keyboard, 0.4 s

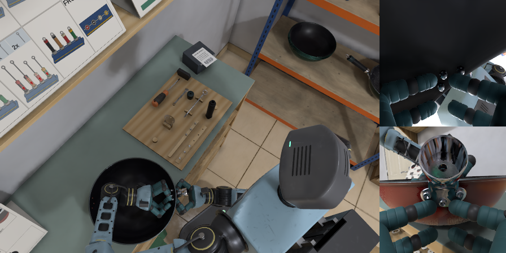R 18 1040 237, -97 -21 -10, -11 3 99, 12, tips 19 -14 109, 19 14 109, -19 14 109, -19 -14 109. L 27 1007 224, 98 18 1, 12 -71 70, 11, tips 19 14 109, 19 -14 109, -19 -14 109, -19 14 109. Base. Camera 1090, 8 88 46, 100 -9 0

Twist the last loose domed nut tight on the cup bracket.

R> r1 w5 i13 e5 j1
